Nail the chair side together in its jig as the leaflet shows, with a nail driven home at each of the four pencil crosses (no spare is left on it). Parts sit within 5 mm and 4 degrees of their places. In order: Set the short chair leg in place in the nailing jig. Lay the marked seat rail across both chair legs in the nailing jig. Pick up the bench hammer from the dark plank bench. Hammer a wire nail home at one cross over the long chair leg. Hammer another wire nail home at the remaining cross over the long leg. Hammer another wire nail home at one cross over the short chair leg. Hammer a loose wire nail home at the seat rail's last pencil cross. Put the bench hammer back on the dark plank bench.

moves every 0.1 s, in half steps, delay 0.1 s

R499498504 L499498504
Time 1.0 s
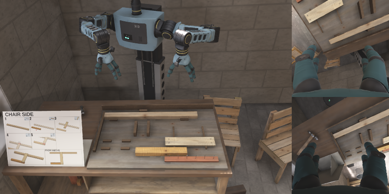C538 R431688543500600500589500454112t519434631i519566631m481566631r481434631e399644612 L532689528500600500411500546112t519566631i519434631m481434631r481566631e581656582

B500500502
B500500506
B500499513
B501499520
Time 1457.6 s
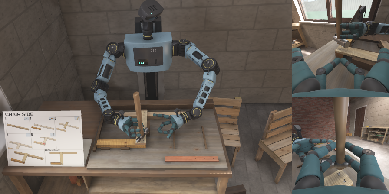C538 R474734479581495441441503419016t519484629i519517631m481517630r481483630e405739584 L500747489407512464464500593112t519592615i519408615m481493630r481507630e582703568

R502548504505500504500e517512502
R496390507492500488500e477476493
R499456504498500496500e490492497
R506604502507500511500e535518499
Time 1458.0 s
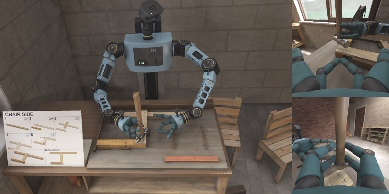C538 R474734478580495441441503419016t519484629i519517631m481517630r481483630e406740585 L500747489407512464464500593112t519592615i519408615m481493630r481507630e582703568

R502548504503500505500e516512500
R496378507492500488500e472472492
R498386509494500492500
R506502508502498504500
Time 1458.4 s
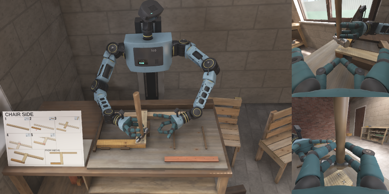C538 R474731479580494441441503419016t519484629i519517631m481517630r481483630e403738584 L500747489407512464464500593112t519592615i519408615m481493630r481507630e582703568

R508588507506498508500
R504584501
R502550501502500501500
R500526503
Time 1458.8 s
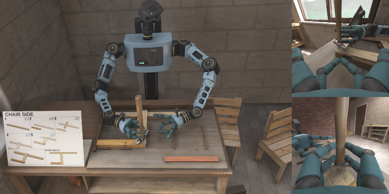C538 R475745479581499441442503419016t519484629i519517631m481517630r481483630e408741585 L500747489407512464464500593112t519592615i519408615m481493630r481507630e582703568

R500510506
hold
hold
hold
hold
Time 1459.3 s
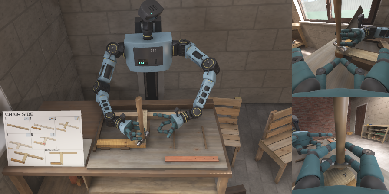C538 R475746479581499441441502419016t520484629i519517631m481517630r481483630e409742585 L500747489407512464464500593112t519592615i519408615m481493630r481507630e582703568

R497496503
R495488503
R478486505
R462486504
R459494505
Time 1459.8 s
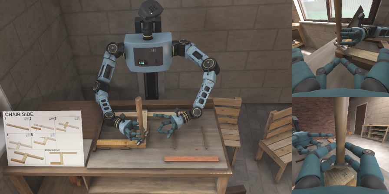C538 R474745479581499441441503419016t519484629i519517631m481517630r481483630e407742585 L500747489407512464464500593112t519592615i519408615m481493630r481507630e582703568

R469500505
R483504504
R493506502
R499504502
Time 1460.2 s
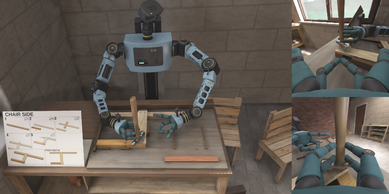C538 R467746479581499441441503419016t519484629i519517631m481517630r481483630e405742587 L499747489407512464464500593112t519592615i519408615m481493630r481507630e582703568

R500504503
hold
hold
R500494503
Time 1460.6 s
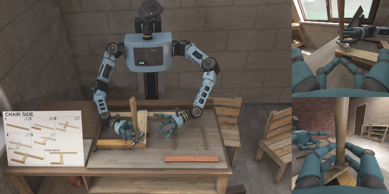C538 R467746479581499441441503419016t520484629i519517631m481517630r481483630e405742587 L500747489407512464464500593112t519592615i519408615m481493630r481507630e582703568

R500484503e488488495
R502462504
R502440507497500503500
R504424511495500503500
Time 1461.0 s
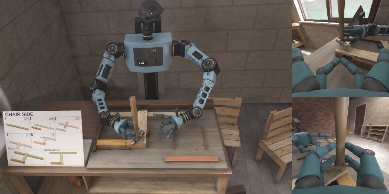C538 R468743479581499441441503419016t519484629i519517631m481517630r481483630e403740586 L499747489407512464464500593112t519592615i519408615m481493630r481507630e582703568

R502416513493500505500
R504424511
R502436510496500502500
R502462507
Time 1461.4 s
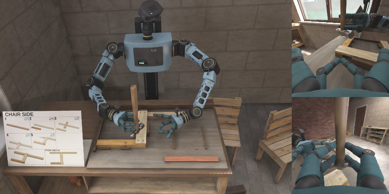C538 R468730481581500441441499419016t519484629i519517631m481517630r481483630e398735586 L500747489407512464464500593112t519592615i519408615m481493630r481507630e582703568

R500480506499500502500
hold
R500496503
hold
